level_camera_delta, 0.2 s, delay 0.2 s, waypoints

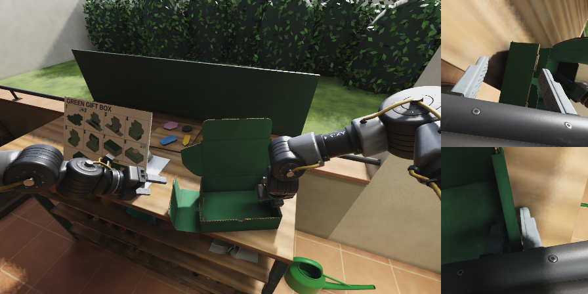R 179 572 416, 9 92 38, 99 -13 7, 17. L -209 479 396, 56 69 46, 76 -64 4, 70. Base. Head 3 39. Camera 1456, 0 63 78, 100 0 0

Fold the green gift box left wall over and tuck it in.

R504516505506501500499 L505538504500500487500 B500500500 E500500
